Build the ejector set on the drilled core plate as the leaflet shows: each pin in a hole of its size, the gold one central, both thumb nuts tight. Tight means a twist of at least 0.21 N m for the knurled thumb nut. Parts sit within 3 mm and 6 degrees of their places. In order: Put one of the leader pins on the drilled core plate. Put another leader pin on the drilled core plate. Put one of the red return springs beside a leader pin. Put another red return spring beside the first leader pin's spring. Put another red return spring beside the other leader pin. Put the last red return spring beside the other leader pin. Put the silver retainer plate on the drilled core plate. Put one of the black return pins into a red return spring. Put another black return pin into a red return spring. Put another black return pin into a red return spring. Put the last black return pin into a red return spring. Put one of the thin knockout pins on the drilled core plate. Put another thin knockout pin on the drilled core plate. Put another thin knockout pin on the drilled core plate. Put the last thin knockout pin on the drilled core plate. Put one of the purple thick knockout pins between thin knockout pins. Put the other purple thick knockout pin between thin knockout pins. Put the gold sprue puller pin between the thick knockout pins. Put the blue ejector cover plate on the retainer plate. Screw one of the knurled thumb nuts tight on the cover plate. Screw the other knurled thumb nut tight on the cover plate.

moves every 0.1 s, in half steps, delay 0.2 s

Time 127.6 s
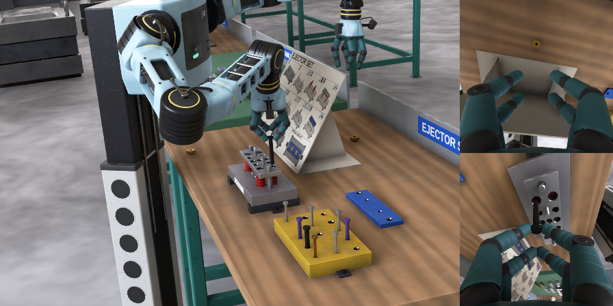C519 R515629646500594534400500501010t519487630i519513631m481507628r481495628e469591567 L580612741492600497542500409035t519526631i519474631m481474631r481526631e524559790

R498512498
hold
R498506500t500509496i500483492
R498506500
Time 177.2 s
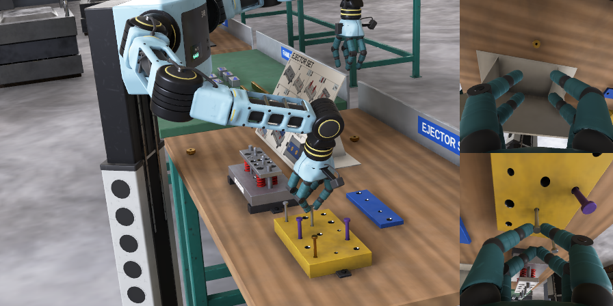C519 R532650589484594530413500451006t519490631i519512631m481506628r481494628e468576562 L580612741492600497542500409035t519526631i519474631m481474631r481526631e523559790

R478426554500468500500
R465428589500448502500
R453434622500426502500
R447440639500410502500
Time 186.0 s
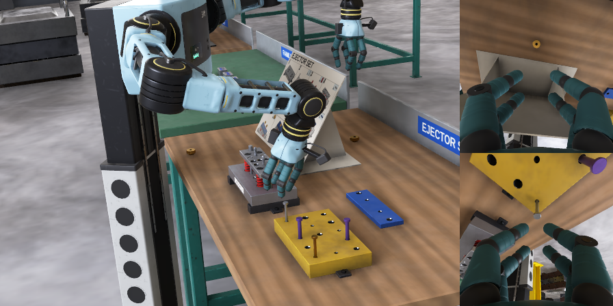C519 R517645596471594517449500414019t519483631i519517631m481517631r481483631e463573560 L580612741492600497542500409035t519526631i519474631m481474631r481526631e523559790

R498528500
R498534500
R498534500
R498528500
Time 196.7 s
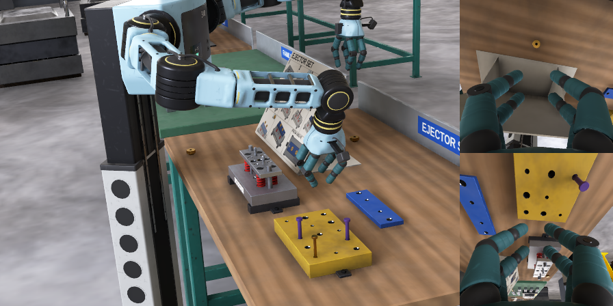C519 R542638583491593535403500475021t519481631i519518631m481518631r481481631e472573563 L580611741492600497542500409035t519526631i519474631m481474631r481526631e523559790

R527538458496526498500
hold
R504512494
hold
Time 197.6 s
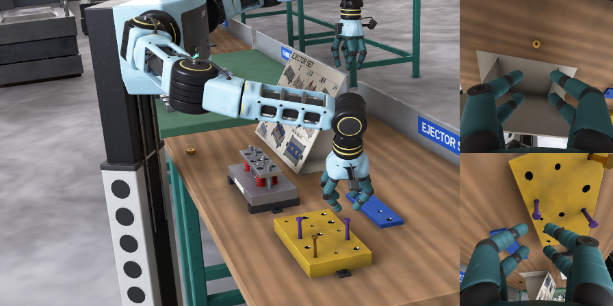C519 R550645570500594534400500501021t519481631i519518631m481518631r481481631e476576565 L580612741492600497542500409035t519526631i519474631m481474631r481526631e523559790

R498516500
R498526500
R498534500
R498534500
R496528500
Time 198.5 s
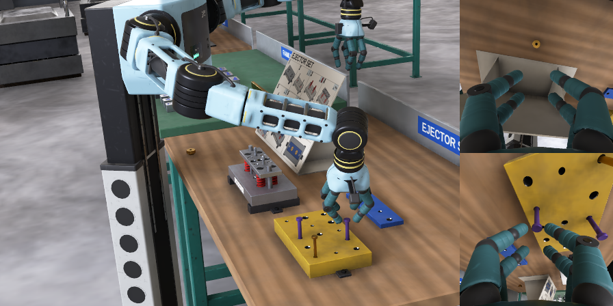C519 R550652570500594534400500501021t519481631i519518631m481518631r481481631e478579567 L580611741492600497542500409035t519526631i519474631m481474631r481526631e523559790

hold
Rt500505500i500495500r500504500
Rt500501500r500502500
Rt500505498i500492497m500493497r500507497
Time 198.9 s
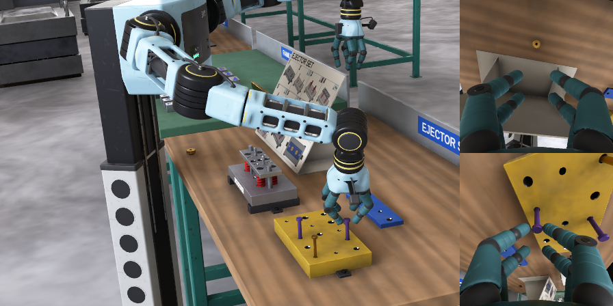C519 R550652570500594534400500501012t519486631i519514631m481514631r481485631e478579567 L580611741492600497542500409035t519526631i519474631m481474631r481526631e523559790

Rt500509496i500487494m500488495r500512495
Rt500510496i500485493m500486494r500514494
Rt500510496
Ri500485494
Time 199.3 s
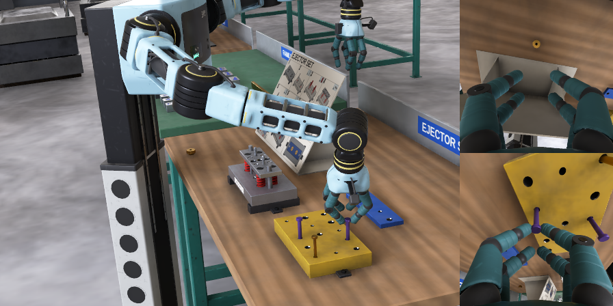C519 R550652570500594534400500501008t519487630i519512630m481506628r481493628e478579567 L580611741492600497542500409035t519526631i519474631m481474631r481526631e523559790

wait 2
R498478500
R496458502
R493438509500496500500
R488430523500488500500
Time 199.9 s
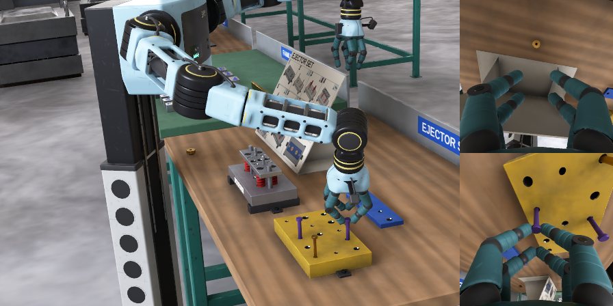C519 R550651570500594534400500501008t519488630i519512631m481505628r481493628e477578566 L580612741492600497542500409035t519526631i519474631m481474631r481526631e523559790

R470430556500470500500
R453434594502452500500
R436444625502434500500
R427452644502422502500e489478493
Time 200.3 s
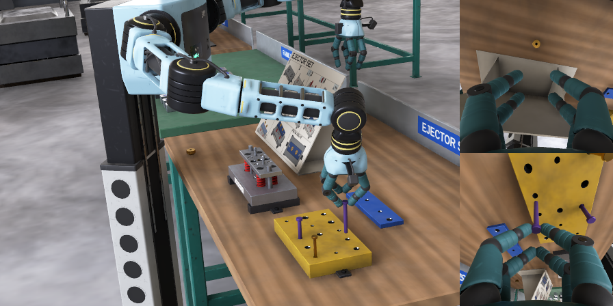C519 R548640575497594533400500492008t519488630i519512631m481505628r481493628e473574563 L580611741492600497542500409035t519526631i519474631m481474631r481526631e523559790

R422460653502412502500
R420464655502406502500
R420466653502400502500
R422466653502398502500
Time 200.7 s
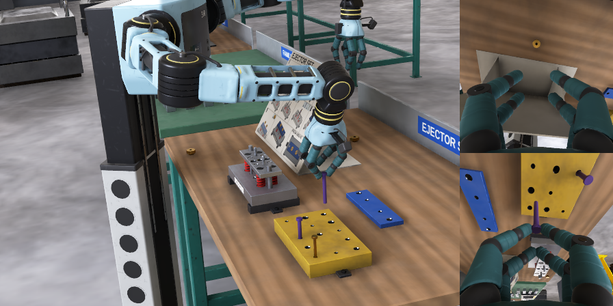C519 R537632598484594529413500451008t519488630i519512631m481505628r481493628e472571562 L580611741492600497542500409035t519526631i519474631m481474631r481526631e523559790

R421468651502398502500
R423468650500400502500
R425470650500406502500
R427476650502410502500
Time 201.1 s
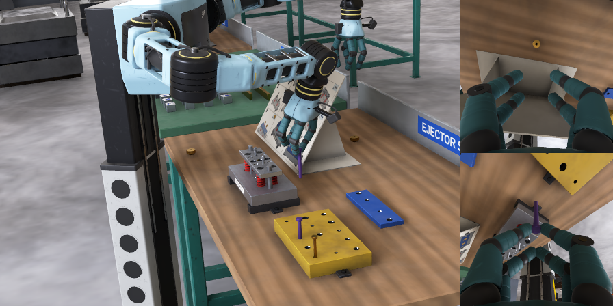C519 R524627622471594516452500412008t519488630i519512631m481505628r481493628e482571567 L580612741492600497542500409035t519526631i519474631m481474631r481526631e523559790

R431486642502422502500
R438500629502434502500
R453518594502454502500e560512572
R468532559502472502500e536514549
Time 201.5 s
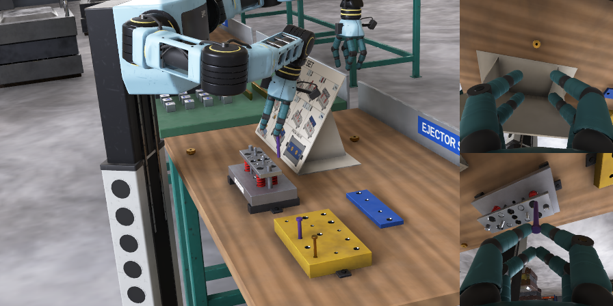C519 R513624646466594499499499400008t519488630i519512631m481505628r481493628e497572580 L580612742492600497542500409035t519526631i519474631m481474631r481526631e523559790

R484530525502486500500
R491518509
hold
hold
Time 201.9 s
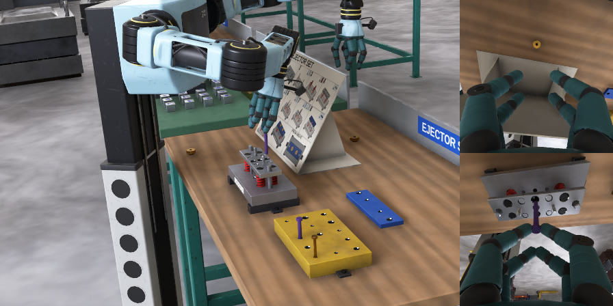C519 R508628655466594494516499401008t519488630i519512631m481505628r481493628e501574587 L580612742492600497542500409035t519526631i519474631m481474631r481526631e524559790

R498500500
hold
R498502498
R498504496
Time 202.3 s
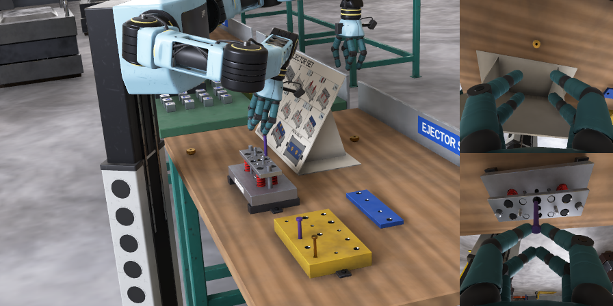C519 R508629656466594494516500401008t519488630i519512631m481505628r481493628e501574587 L580612742492600496542500409035t519526631i519474631m481474631r481526631e523559790

R498506496
R498506496500500498500
R496508498
R496510498
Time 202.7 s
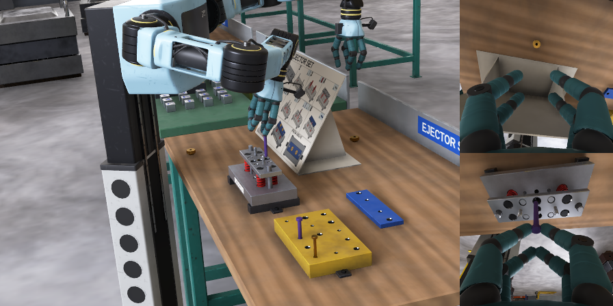C519 R508629655466594494516500401008t519488630i519512631m481505628r481493628e501574587 L580612742492600497542500409035t519526631i519474631m481474631r481526631e523559790

R496512498
R498510498
R498508498
R498506500
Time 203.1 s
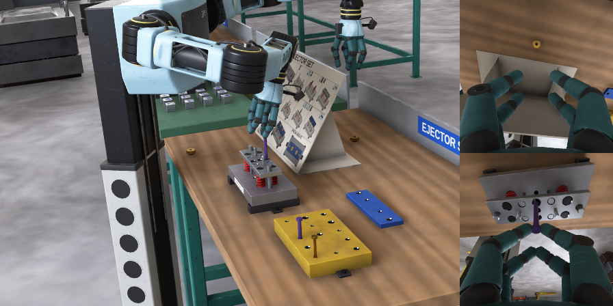C519 R508631655467594494516499401008t519488630i519512631m481505628r481493628e501575587 L580612742492600496542500409035t519526631i519474631m481474631r481526631e523559790

R498506500
R498508500
R498512498
R496514498
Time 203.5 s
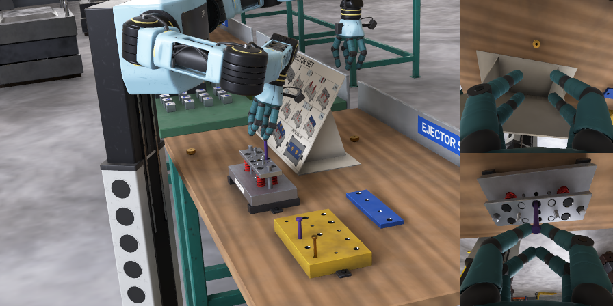C519 R508632655467594494516499401008t519488630i519512631m481505628r481493628e501575587 L580612742492600497542500409035t519526631i519474631m481474631r481526631e523559790

R496514498
R496514498
R498514498
R498512498
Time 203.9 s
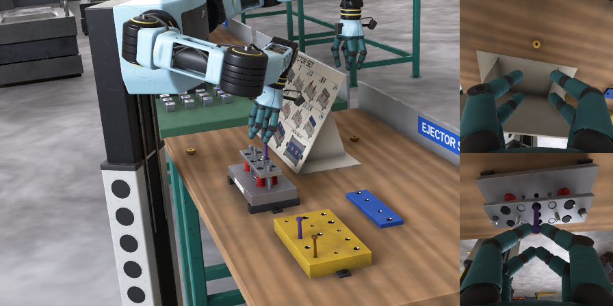C519 R508635655467594494516499401008t519488630i519512631m481505628r481493628e501576587 L580612742492600497542500409035t519526631i519474631m481474631r481526631e523559790

R498512498
R498512498
R498514498
R496514500
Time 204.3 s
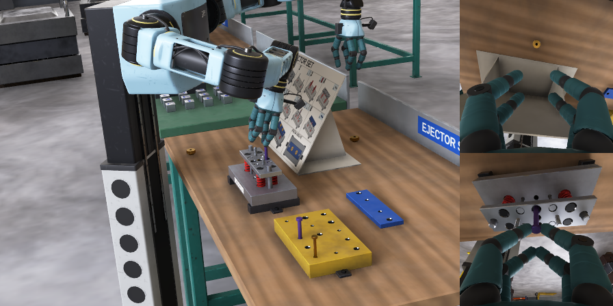C519 R508637655467594494516499401008t519488630i519512631m481505628r481493628e501577587 L580612742492600497542500409035t519526631i519474631m481474631r481526631e523559790

R496514500
R498514498
R498514498
R498514498
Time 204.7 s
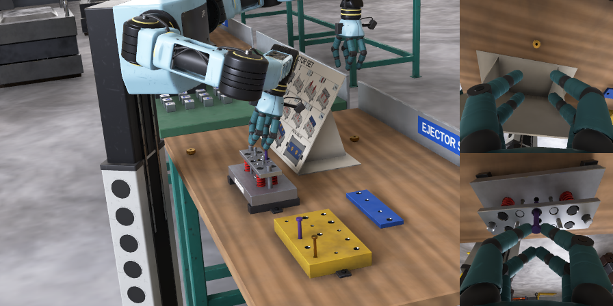C519 R508639655467594494516499401008t519488630i519512631m481505628r481493628e501579587 L580612742492600497542500409035t519526631i519474631m481474631r481526631e523559790

R498512500
R498508500
R498506498
R496506498
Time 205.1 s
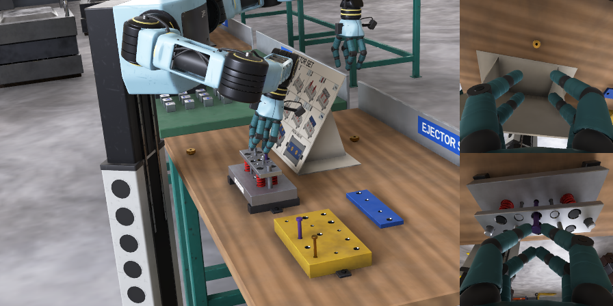C519 R508642655467594494516499401008t519488630i519512631m481505628r481493628e501579588 L580612742492600497542500409035t519526631i519474631m481474631r481526631e523559790

R496508498
R496510498
R498512498
R498512498
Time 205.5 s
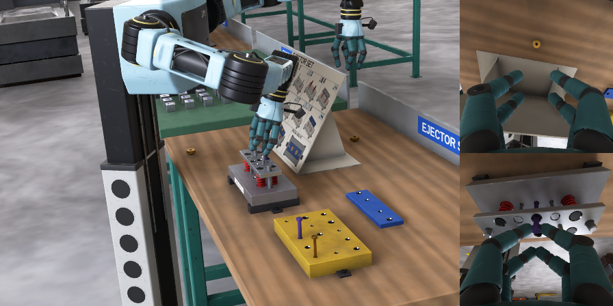C519 R508643655467594494516499401008t519488630i519512631m481505628r481493628e500580588 L580612742492600497542500409035t519526631i519474631m481474631r481526631e523559790

R498510500
R498506500
hold
hold
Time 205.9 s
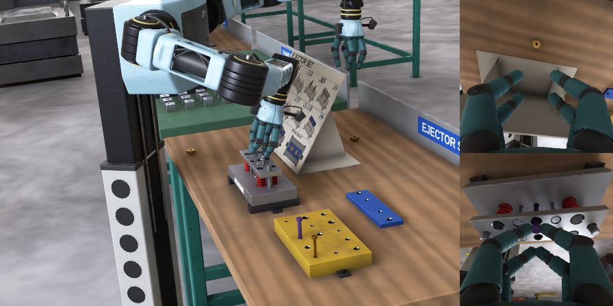C519 R508645655467594494516499401008t519488630i519512631m481505628r481493628e500581588 L580612742492600497542500409035t519526631i519474631m481474631r481526631e523559790

hold
hold
hold
R496500496
hold
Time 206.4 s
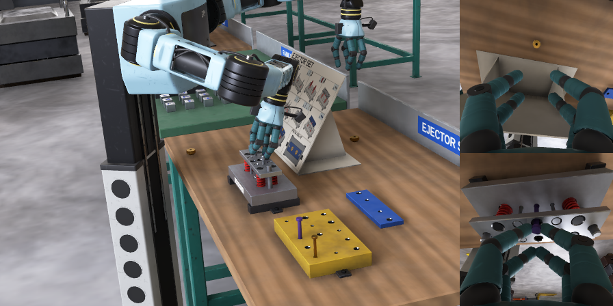C519 R508645655467594494516499401008t519488630i519512631m481505628r481493628e500581588 L580612742492600497542500409035t519526631i519474631m481474631r481526631e523559790

hold
R498498498
Rt500509497i500484493
hold
hold
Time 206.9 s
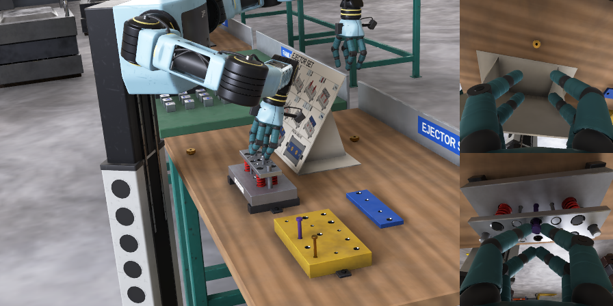C519 R508645655467594494516499401008t519488630i519512631m481505628r481493628e500581588 L580612742492600497542500409035t519526631i519474631m481474631r481526631e523559790

Rt500505499i500492497m500496499r500504499
R498500498t500500499i500501500m500500499r500501500
Rt500498500i500503500m500502500r500498500
Rt500497500i500503500m500503500r500497500
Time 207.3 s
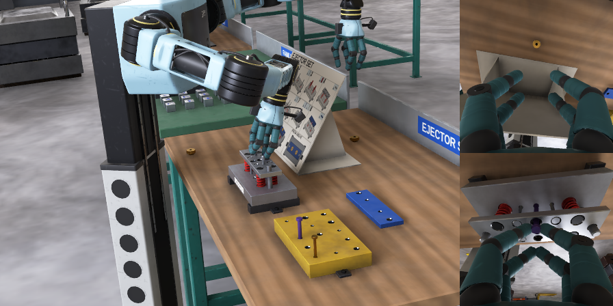C519 R508645655467594494516499401009t519487631i519512631m481506628r481493628e500581588 L580612742492600497542500409035t519526631i519474631m481474631r481526631e523559790

Rt500498500
Rm500504501r500497501
Rt500499500i500501500m500506502r500495502
Rt500499500i500501500m500507502r500494502
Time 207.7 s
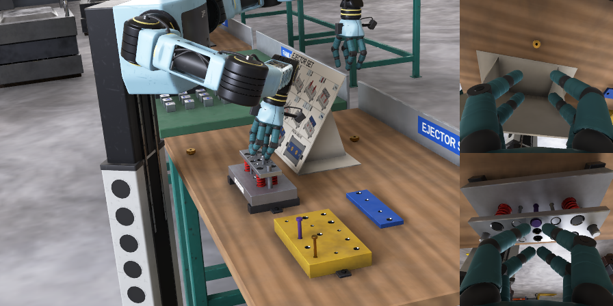C519 R508645655467594494516499401015t519484631i519516631m481509628r481490628e500581588 L580612742492600497542500409035t519526631i519474631m481474631r481526631e523559790

Ri500501500r500495502
Rt500499500i500501500m500504501r500496501
R498488498t500498500i500502500m500504501r500496501
R498470494500502500500
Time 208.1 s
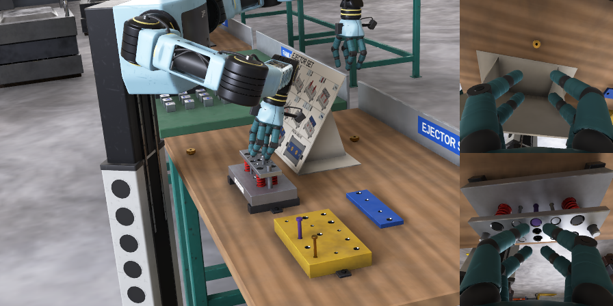C519 R508645655467594494516499401017t519483631i519516631m481515630r481485630e500581588 L580612742492600497542500409035t519526631i519474631m481474631r481526631e523559790

R502456470500506500500
R509454431500514500500
R515462388500522500500
R521476358500532500500
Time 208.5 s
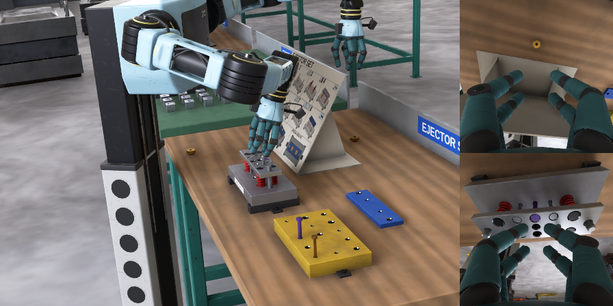C519 R509640651467594495513499401020t519482631i519518631m481518631r481482631e498578584 L580612742492600496542500409035t519526631i519474631m481474631r481526631e523559790

R524488340500538502500
R525496332500542502500
R525500330498544502500
R525502330498546500500
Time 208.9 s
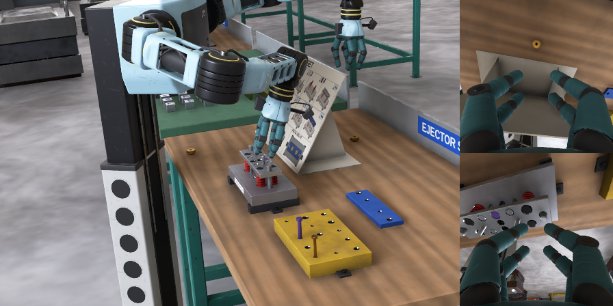C519 R512637631467594501497500400020t519482631i519518631m481518631r481482631e482574568 L580612741492600496542500409035t519526631i519474631m481474631r481526631e523559790

R527504329498546500500
R527506329498546500500
R527512331498542500500
R525520336498538500500e473490490
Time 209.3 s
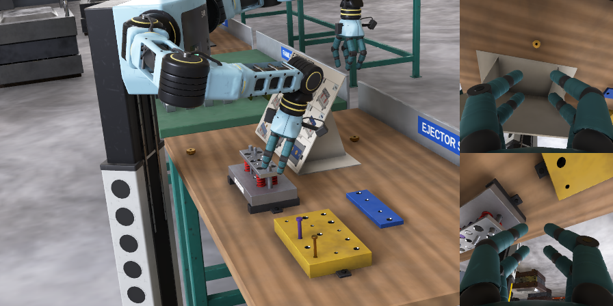C519 R517637604468594510471501404020t519482631i519518631m481518631r481482631e468571561 L580612741492600496542500409035t519526631i519474631m481474631r481526631e523559790

R521532360498530500500e490498497
R514540401498520500500
R507538441498512498500
R502526472
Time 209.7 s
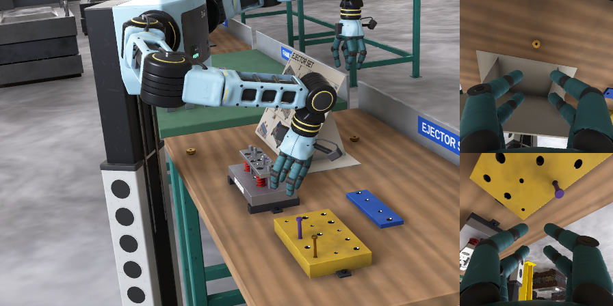C519 R521640579470594517452501412020t519482631i519518631m481518631r481482631e464571560 L580611741492600497542500409035t519526631i519474631m481474631r481526631e523559790

R499514490
hold
hold
hold
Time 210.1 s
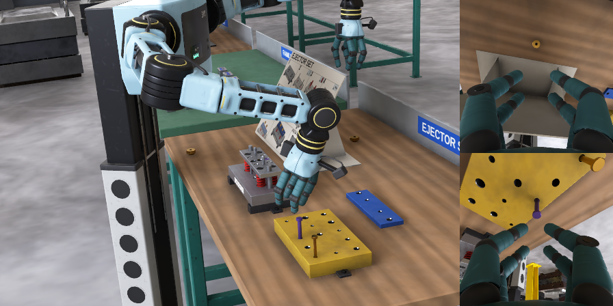C519 R522645574471594518449501414020t519482631i519518631m481518631r481482631e464572560 L580611741492600497542500409035t519526631i519474631m481474631r481526631e523559790

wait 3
R498498502
hold
hold
R498506500
R498516500
R498528500
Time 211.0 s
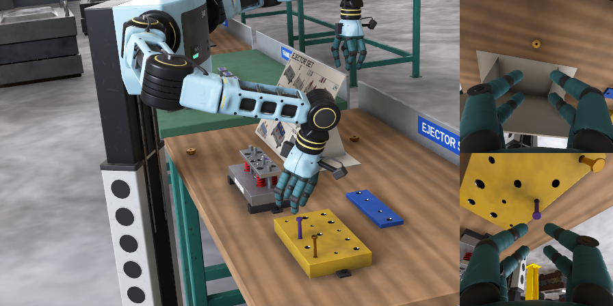C519 R522645574471594517449500414020t519482631i519518631m481518631r481482631e464572560 L580611741492600497542500409035t519526631i519474631m481474631r481526631e523559790

R498534500
R498534500
R496528500
R498516500
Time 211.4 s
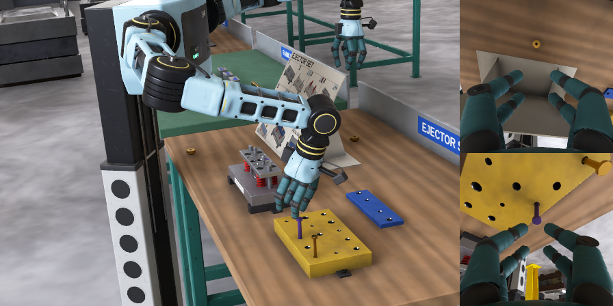C519 R522649574471594518449500414020t519482631i519518631m481518631r481482631e466574560 L580611741492600497542500409035t519526631i519474631m481474631r481526631e523559790

R498508502500500500500
hold
Rt500504500i500495500m500496500r500505500
hold
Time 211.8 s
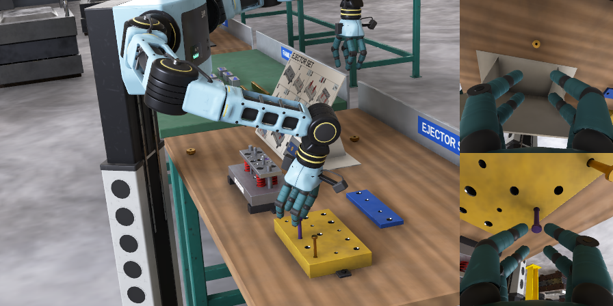C519 R522652574471594518449500414020t519482631i519518631m481518631r481482631e466574561 L580611741492600497542500409035t519526631i519474631m481474631r481526631e523559790

R498498500t500504500m500495500r500505500
Ri500497499m500497499r500503499
Rt500505498i500492497m500492497r500508497
Rt500509496i500486494m500487494r500513494
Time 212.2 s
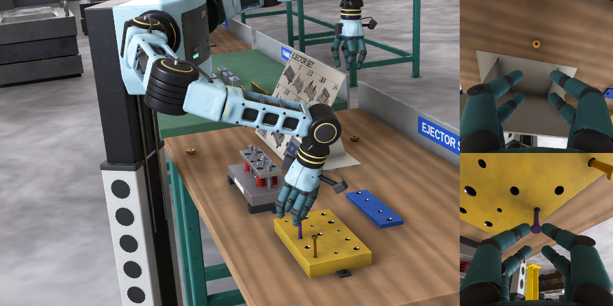C519 R522652574470594518449500414012t519485631i519514631m481514631r481486631e466574561 L580611741492600497542500409035t519526631i519474631m481474631r481526631e523559790

Rt500510496i500485494m500486494r500514494
hold
Rm500492497
hold
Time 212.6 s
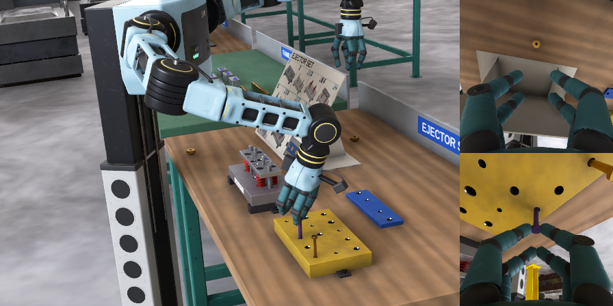C519 R522652574470594518449500414008t519487630i519512630m481506628r481494628e466574561 L580611741492600497542500409035t519526631i519474631m481474631r481526631e523559790

hold
R498480500
R498462500
R496442504500496500500
R493434515500490500500
R485430543500476500500
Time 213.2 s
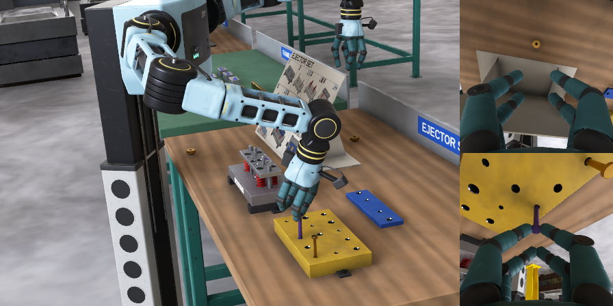C519 R522647574471594517449500414008t519488630i519512630m481506628r481494628e465573560 L580612741492600497542500409035t519526631i519474631m481474631r481526631e523559790

R476432578500462500500
R464436609500444500500
R458442628500430502500
R457450638500420502500
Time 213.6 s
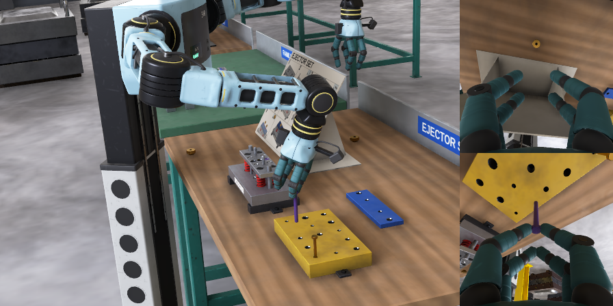C519 R519637584469594511466500406008t519488630i519512630m481506628r481494628e463570559 L580611741492600497542500409035t519526631i519474631m481474631r481526631e523559790

R457456642500414502500e560490519
R457458644502410502500
R457460644502408502500
R457460644502408502500
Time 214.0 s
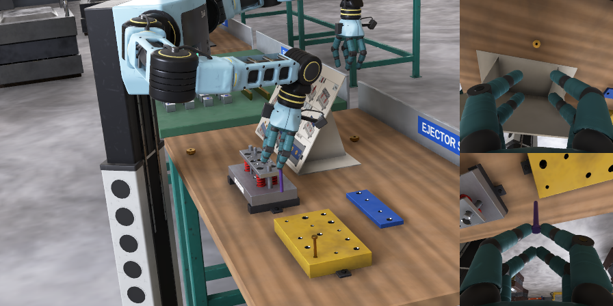C519 R512628609467594493518499402008t519488630i519512630m481506628r481494628e471568562 L580611741492600497542500409035t519526631i519474631m481474631r481526631e524559790

R459462644502408502500e616470571
R459468646502412502500e623448591 Le502502498
R459478646500418502500e623450609
R462496633500430502500e607474612
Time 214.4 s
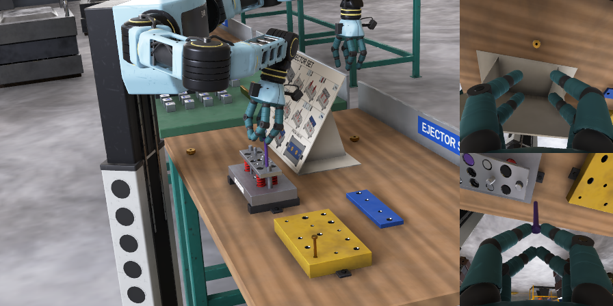C519 R507623629473594479559499419008t519488630i519512630m481506628r481494628e488565572 L580612741492600497542500409035t519526631i519474631m481474631r481526631e524559790

R467516613502444502500e585502608
R476536578502462502500e556514578
R485546543502476500500e530524550
R491538519502488500500e514518523
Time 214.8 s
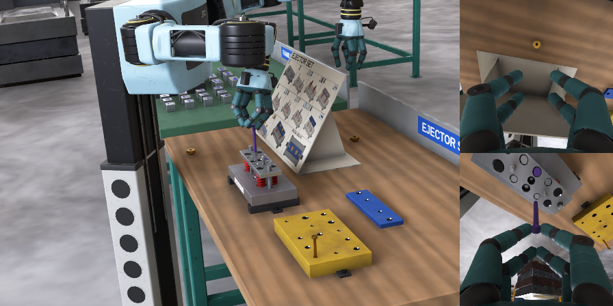C519 R502625649481594470584499446008t519488630i519512630m481506628r481494628e504562589 L580612742492600497542500409035t519526631i519474631m481474631r481526631e524559790

hold
Ri500485493
hold
R498500500502500500500
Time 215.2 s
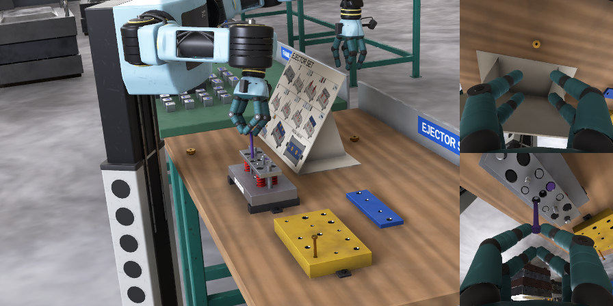C519 R501629651482594470586500449008t519488630i519512630m481506628r481494628e506564592 L580612741492600497542500409035t519526631i519474631m481474631r481526631e524559790

hold
hold
R498500498
R498502498
